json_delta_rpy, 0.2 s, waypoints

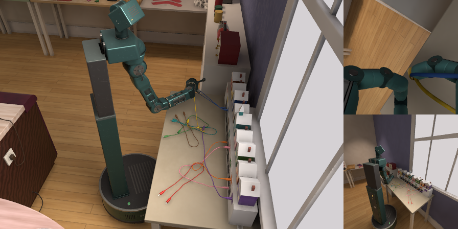R 558 238 67, 35 61 -71, -34 -63 -70, 7, tips 0 0 128, 21 12 135, -9 5 138. Base. Camera -167 -1268 1309, 26 69 -67, 94 -34 2

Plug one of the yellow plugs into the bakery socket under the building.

{"arm": {"position": {"x": -1.5, "y": 9.8, "z": -2.1}, "rotation": {"roll": -0.7, "pitch": -0.1, "yaw": 0.1}, "grip": 0.00, "thumb": {"thumb_x": 0.0, "thumb_y": -2.2, "thumb_z": 2.8}, "index": {"index_x": -25.2, "index_y": -14.7, "index_z": -9.4}, "middle": {"middle_x": 14.6, "middle_y": -8.1, "middle_z": -12.1}}, "base": {"forward": 0.0, "left": 0.0, "turn_left": -0.1}}
